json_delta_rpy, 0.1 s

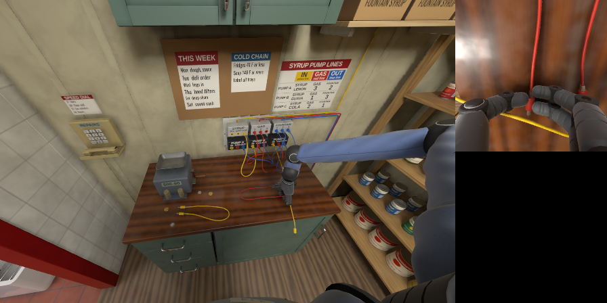R 617 -429 909, 7 -14 -99, 99 -6 8, 5, tips 0 -16 158, 15 11 159, -15 13 160. Base. Camera 141 -20 1733, 75 -10 -65, -13 -99 0

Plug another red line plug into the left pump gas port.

{"arm": {"position": {"x": -1.1, "y": 5.6, "z": 18.4}, "rotation": {"roll": -0.2, "pitch": 0.0, "yaw": 1.3}, "grip": 0.00}}
